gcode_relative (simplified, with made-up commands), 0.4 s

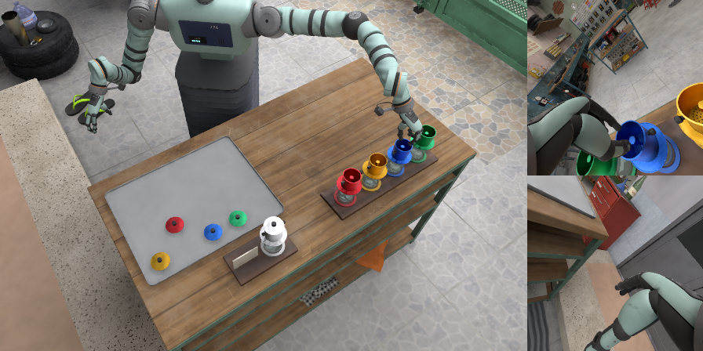R 425 -366 794, 0 0 -100, 94 -33 0, 81, tips 13 -10 103, 18 89 104, 3 90 105. L 499 719 930, 0 0 -100, -52 -85 0, 10, tips 13 -24 104, 13 -55 106, 5 -37 61. Base. Camera 1401 357 1961, -57 -6 -82, -12 99 0

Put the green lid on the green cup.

T2 G91 G1 X23.5 Y-46.3 Z9.7 A0.0 B-0.4 C-5.2 S16.9
T2 M100 (index) 0.0 -1.0 0.0
T2 M100 (middle) 0.2 1.0 1.0
